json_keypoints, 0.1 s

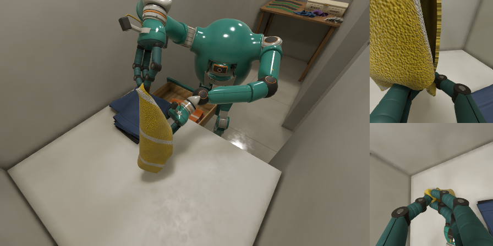R 742 -195 1223, 69 1 -72, -43 -80 -42, 0, tips 0 -7 146, 12 7 148, -12 2 146. L 726 -202 971, 74 -59 -32, -63 -78 0, 0, tips 0 6 146, 12 -5 147, -12 -5 147. Base. Camera 1078 -16 1490, -64 -13 -76, -23 97 2
{"right": {"points": [658.6, -196.2, 1309.1, 746.1, -187.5, 1226.8, 737.4, -203.4, 1218.3], "thumb": [0.0, -7.2, 146.4], "index": [11.5, 6.7, 147.9], "middle": [-11.5, 2.1, 146.2]}, "left": {"points": [637.3, -131.2, 1009.1, 719.6, -210.1, 970.5, 732.2, -194.6, 970.6], "thumb": [0.0, 6.3, 146.0], "index": [11.5, -5.2, 147.2], "middle": [-11.5, -4.9, 147.4]}, "base": [0.0, 0.0, 0.000]}

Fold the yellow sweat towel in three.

{"right": {"points": [659.2, -198.2, 1308.1, 746.9, -189.9, 1226.0, 737.3, -204.8, 1216.6], "thumb": [0.0, 8.2, 138.6], "index": [11.5, -7.3, 141.6], "middle": [-11.5, -7.0, 141.7]}, "left": {"points": [630.2, -127.8, 1017.0, 711.6, -206.4, 975.8, 724.1, -190.8, 975.8], "thumb": [0.0, -22.7, 127.5], "index": [11.5, 16.8, 135.2], "middle": [-11.5, 18.4, 134.0]}, "base": [-0.2, 0.2, 0.000]}
